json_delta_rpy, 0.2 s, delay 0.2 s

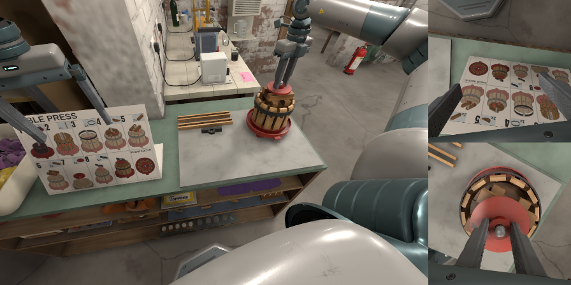R 561 -557 249, 0 0 -100, 3 -100 0, 36. L 520 143 334, 0 0 -100, 0 100 0, 128. Base. Camera 125 -36 605, 58 -28 -76, -44 -90 0

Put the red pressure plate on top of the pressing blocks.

{"right": {"grip": 0.00}}
